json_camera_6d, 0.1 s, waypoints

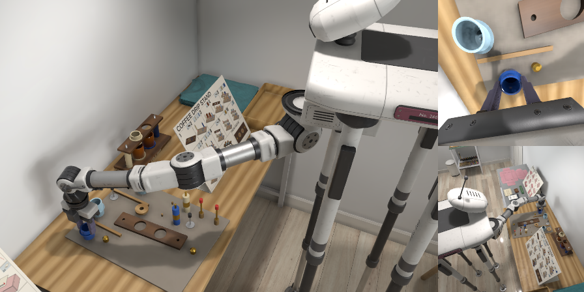R -442 272 1342, 0 77 64, 90 28 -33, 41. Base. Camera 1126, 1 -77 -64
{"arm": {"position": [-0.442, 0.272, 1.342], "rotation": [0.432, -0.576, 0.694, 0.902, 0.279, -0.329], "gripper": 0.041}, "base": [0.000, 0.000, 0.000]}

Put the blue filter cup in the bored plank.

{"arm": {"position": [-0.437, 0.224, 1.325], "rotation": [0.439, -0.568, 0.696, 0.898, 0.290, -0.330], "gripper": 0.036}, "base": [0.000, 0.000, 0.000]}
